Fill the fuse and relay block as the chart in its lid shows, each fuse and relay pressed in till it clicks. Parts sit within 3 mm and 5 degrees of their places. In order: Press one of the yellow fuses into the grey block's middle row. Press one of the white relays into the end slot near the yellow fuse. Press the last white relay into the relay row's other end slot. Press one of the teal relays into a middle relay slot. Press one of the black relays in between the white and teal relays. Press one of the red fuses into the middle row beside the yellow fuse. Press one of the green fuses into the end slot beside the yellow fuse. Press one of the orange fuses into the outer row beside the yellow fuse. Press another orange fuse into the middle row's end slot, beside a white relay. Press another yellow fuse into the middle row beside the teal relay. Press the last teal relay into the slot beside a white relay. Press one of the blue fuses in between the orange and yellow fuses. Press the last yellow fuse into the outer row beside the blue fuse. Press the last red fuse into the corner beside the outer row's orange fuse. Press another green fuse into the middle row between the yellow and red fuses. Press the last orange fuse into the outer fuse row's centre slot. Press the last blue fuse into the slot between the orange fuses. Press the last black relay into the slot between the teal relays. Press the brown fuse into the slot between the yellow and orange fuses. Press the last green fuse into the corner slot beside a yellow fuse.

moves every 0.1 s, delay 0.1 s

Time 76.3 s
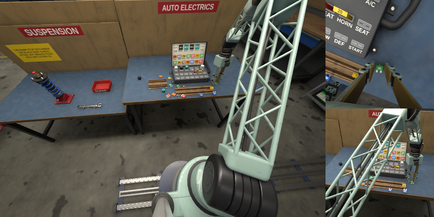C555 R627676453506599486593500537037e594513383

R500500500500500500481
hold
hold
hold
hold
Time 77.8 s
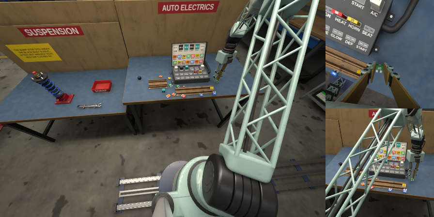C555 R626665454500600490593503537028e595505377

R491478506510501525500
R491484507511501525500
R492487507512501525500
R492490507514501524500
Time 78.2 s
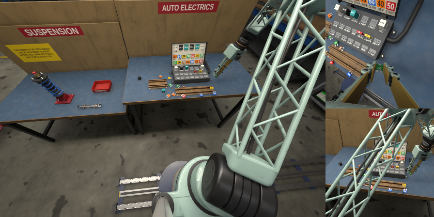C555 R622655456470595503589526538028e606502370

R492491507516502523500
R492493507517504522500
R492494507517505522500
R492495506518505521500
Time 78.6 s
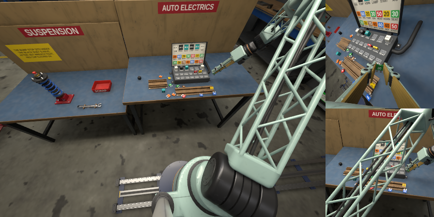C555 R618651459444580522579543544028e619505365

R493496507518507519500
R493497507519509517500
R492498507519511515500
R492499507519513513500
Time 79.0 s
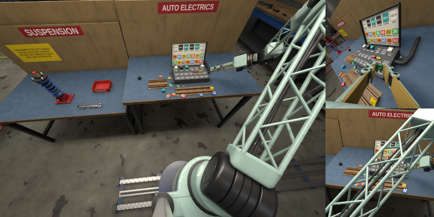C555 R615649462430555545571551549028e630511363

R492500507519514510500
R491501508519516507500
R491502508517518504500
R491505508516519499500
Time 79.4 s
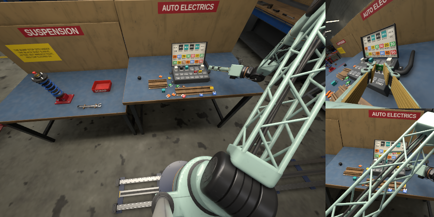C555 R611649465436530570574547548028e634517364

R490506508514520494500
R490507508512521489500
R490510508510521485500
R491513508507519482500
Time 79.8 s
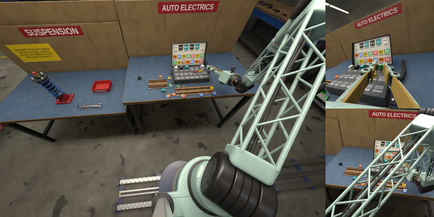C555 R607651469461517590589532533028e627520371

R492515507505516481500
R493516505502513484500
R495517504501509488500
R497511502500505494500
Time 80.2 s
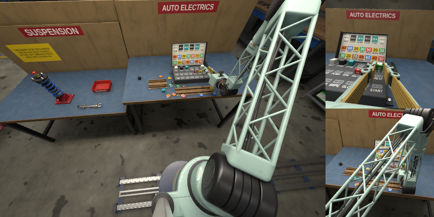C555 R604656471486517598599506513028e612524382

R499505501500502498500
hold
hold
hold
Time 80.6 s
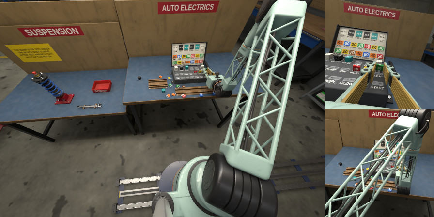C555 R603659472492517598600500508028e608527385

hold
R500502500
R500503500
R500504500
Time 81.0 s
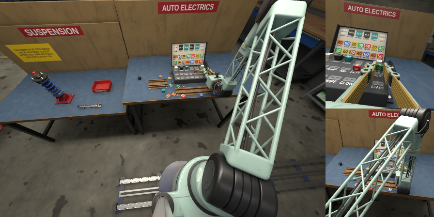C555 R603660472492517598600500508028e608527385

R500505500
R501505500
R500505500
R500504500
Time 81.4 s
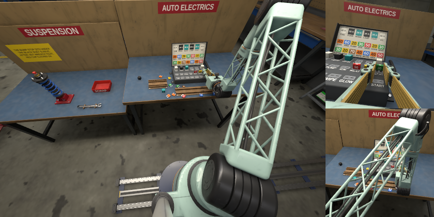C555 R603662472492517598600500508028e609529386

hold
hold
hold
R500505500
R500508500499500500500
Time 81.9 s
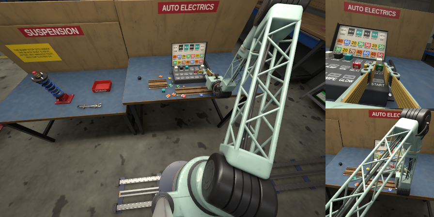C555 R603662472492517598600500508028e609530386

R500512501498500500500
R500515501497500500500
R500515501
R500511501
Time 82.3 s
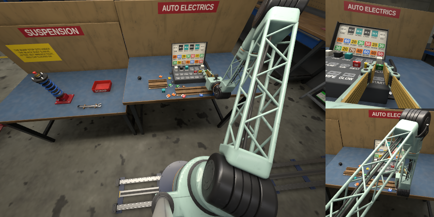C555 R604664472492516598600500508028e610532387

R500506501497500500500
R500500500498500500500
R500499500499500500500
hold
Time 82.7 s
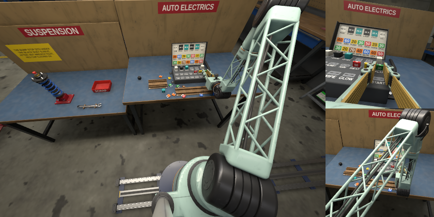C555 R603664472492517598600500508028e609531387

R500499500
hold
R500499500500500500510
R500499500500500500505
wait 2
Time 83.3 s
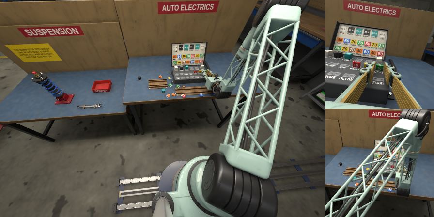C555 R603664472492517598600500508038e609531387

hold
hold
R500500499
R501498494
R500494489500499499500
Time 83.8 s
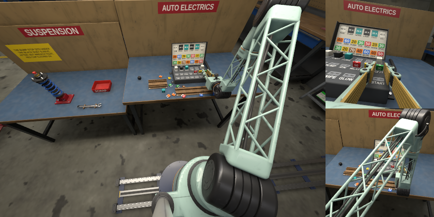C555 R603664472492518598600500508033e609531386

R496488486500496496500
R490482486500492492500
R482481485500486487500
R476485482499481482505
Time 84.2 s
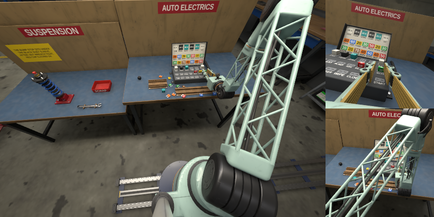C555 R600658466486519597598491515033e611525383

R472489481500477478500
R470492480502475476500
R471495481503474476500
R472497482505473476500
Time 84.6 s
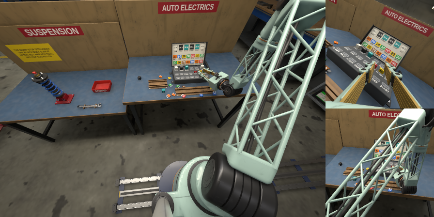C555 R589654458465526590581461543038e614515375

R473497482506472476500
R474499483507472476500
R474499483508472476500
R475501484509472476500
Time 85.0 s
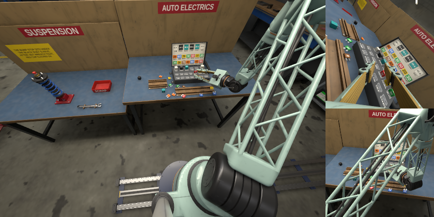C555 R577653451444534576542433561038e615508370

R476501485510472477500
R476500485511472477500
R476502486511472477500
R476502486512472478500
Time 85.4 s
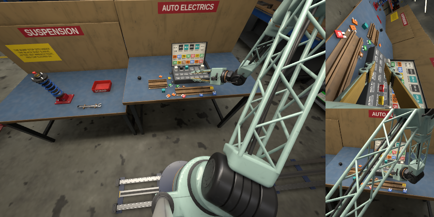C555 R566653444432545557492417556038e611502367

R477502486512472479500
R477502486512471480500
R477502487513471480500
R478504487513471481500
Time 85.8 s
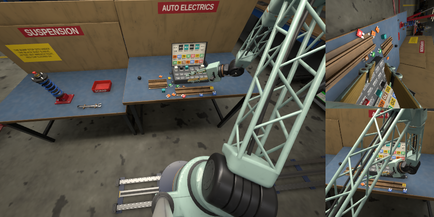C555 R557654438428558538448419527038e602496367

R479503488513470481500
R479503488513469482500
R478504487512469483500
R478505487512469483500
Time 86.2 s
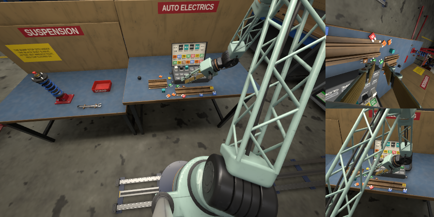C555 R548656433433571520426435482038e590490367

R479504487513468484500
R479505487513468485500
R479506488512467486500
R478505488512466486500
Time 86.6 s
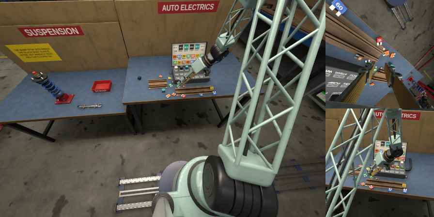C555 R539658428444583506433460437038e575485366

R479506488512466487500
R479507487511465488500
R479508487510465488500
R478508487510464488500
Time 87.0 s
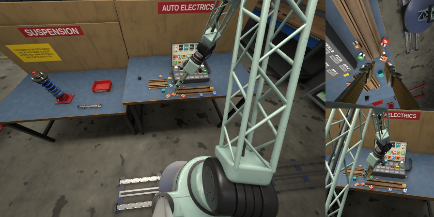C555 R530661422460592497470483406038e560482365

R478509487510463489500
R478511488509463490500
R479514489507465492500
R481515489506468493500
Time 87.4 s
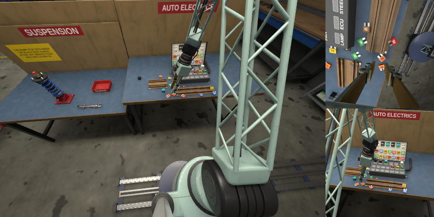C555 R520665417477597493522498403038e545480364

R486518492504475494500
R490517494502482496500
R496511498501491498500
R499504499500498500500
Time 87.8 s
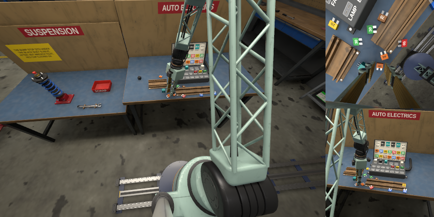C555 R515672414487599492554500416038e534483366

hold
hold
R500505500
R500509500
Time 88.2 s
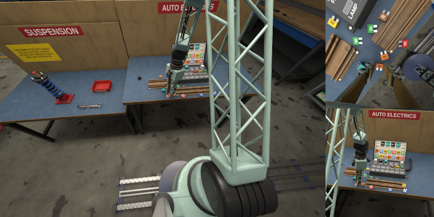C555 R515672414487599492554500416038e533484367

R500511501
R500507500
R500503500
R500501500
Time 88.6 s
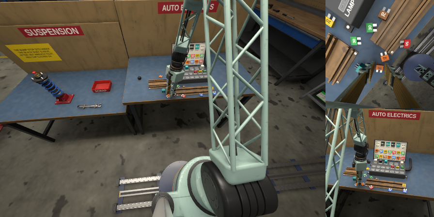C555 R515676414487599492554500416038e533487369

hold
R500500500500500500480
hold
hold
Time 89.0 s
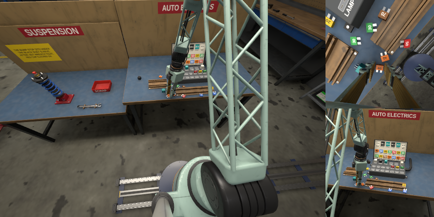C555 R515676414487599492554500416031e533487369

hold
hold
hold
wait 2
R500497500
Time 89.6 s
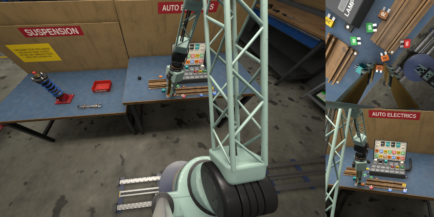C555 R515676414487599492554500416028e533487369

R501492501500501500500
R504485502500507501500
R507480504499514503500
R512479506496523505500
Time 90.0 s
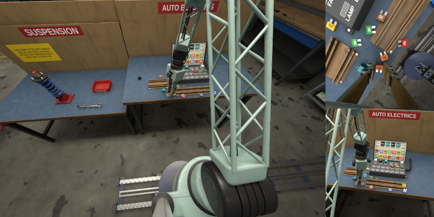C555 R516672415486599493548501412028e534484367

R515481509493531508500
R518484511491535509500
R519487511490536510500
R519489511490537511500
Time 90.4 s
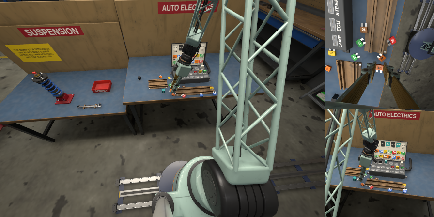C555 R522664418473596493504494400028e545481365

R519490511489536512500
R518491510489535512500
R518492510488534513500
R518493510488534513500
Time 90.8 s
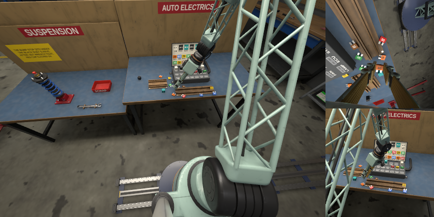C555 R530660423454589497455474414028e560482366

R519493511487533514500
R518494511487533514500
R518494511487532515500
R518494510487531516500
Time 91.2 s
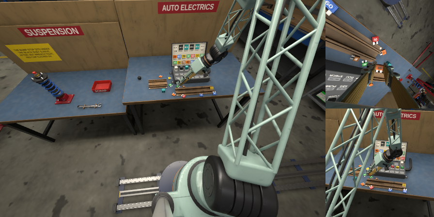C555 R538657427439579507429449452028e575486367

R519495510486531517500
R519496510486530517500
R518496511486529518500
R518496511486529518500
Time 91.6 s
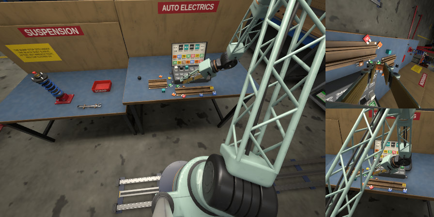C555 R546655432428565523432426498028e589491367

R519496511486528519500
R519496511487528520500
R519497511487528520500
R520498511487527520500
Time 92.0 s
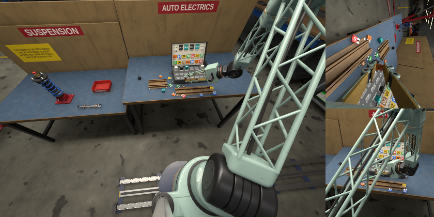C555 R554653437425551542463415538028e601496368

R520497511487526521500
R520497511487526522500
R520498512488526522500
R521499512489526522500
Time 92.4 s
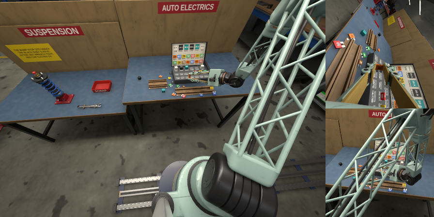C555 R563652441431539561509421561028e609502368

R522499512489526523500
R522500513490526523500
R523500514491525523500
R523501514493525523500
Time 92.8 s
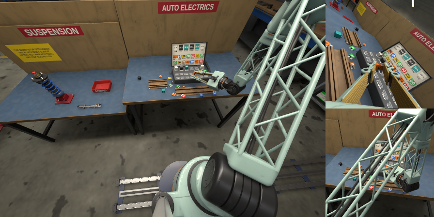C555 R572651447446529579556443560028e613508371

R523502514494525523500
R524503514495525523500
R525505515497525522500
R525508514499524521500
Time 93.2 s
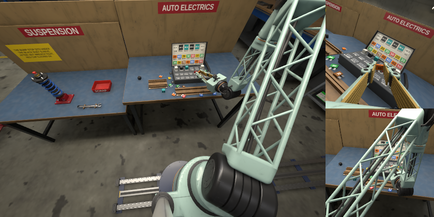C555 R583652452467522592589473538028e612514376

R522511513500522519500
R517516511500518514500
R511518508500513509500
R505512504500507505500
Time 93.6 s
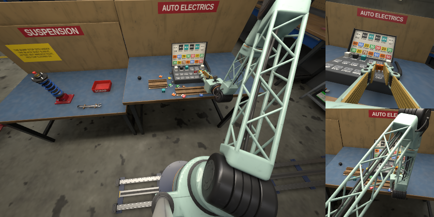C555 R592658457488518598599498513028e608524384

hold
hold
R498500501500500499500
R499500501
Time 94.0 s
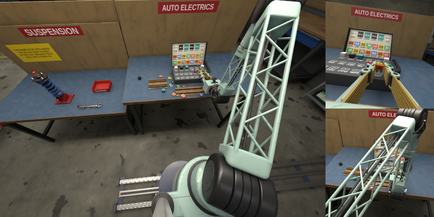C555 R593660458492517598600500508028e605528387

hold
hold
R500502500
R500504501
R500504501
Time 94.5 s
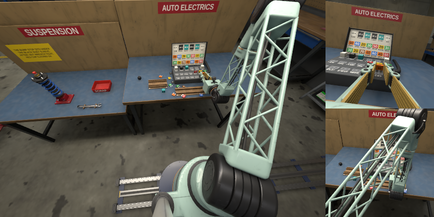C555 R593660458492517598600500508028e605528387

R499504500
R500505500
R500506500
R500505501
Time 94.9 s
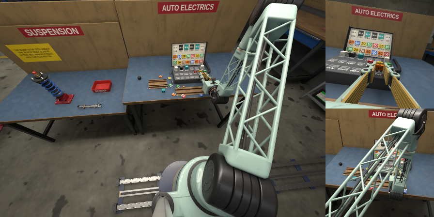C555 R593662458492517598600500508028e605530388

hold
hold
hold
R500504501
R500508501499500500500
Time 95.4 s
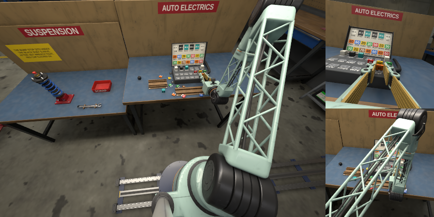C555 R593663458492517598600500508028e606531388

R500512501498500500500
R500515501497500500500
R500512501
hold
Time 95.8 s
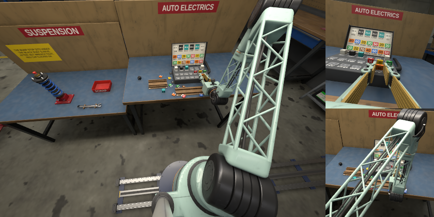C555 R593664458491517598600500509028e606533390

R500506501498500500500
R500500501499500500500
R500499501
hold
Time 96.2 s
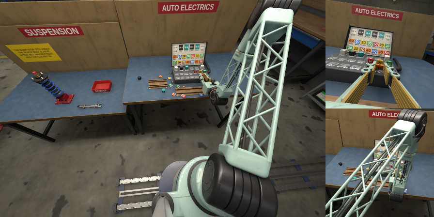C555 R593664458491516598600500509028e606533389

hold
R500499501501500500510
R500499501501500500505
hold
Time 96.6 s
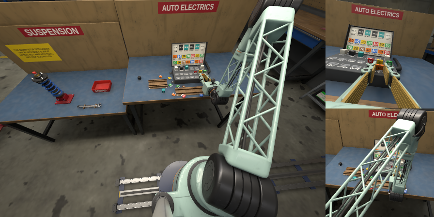C555 R593664458492517598600500509029e606532389

hold
R500499496
R500497491
R501492486
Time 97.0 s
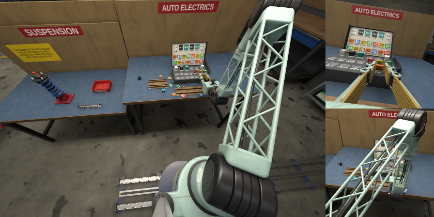C555 R593664458492517598600500509033e606532389

R501488484
R500486482
R500486483500500500500
R500489487
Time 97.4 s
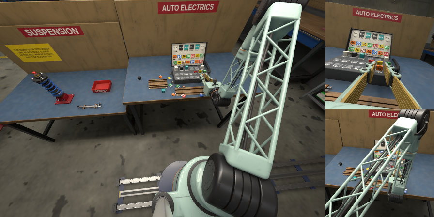C555 R593659451492517598600500508033e608528386

hold
hold
hold
hold
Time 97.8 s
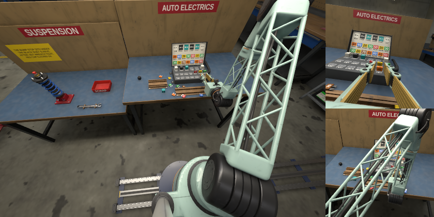C555 R593656448492517598600500508033e609525384

R500500500 B500502499
B500508495
B500516490
B500525484
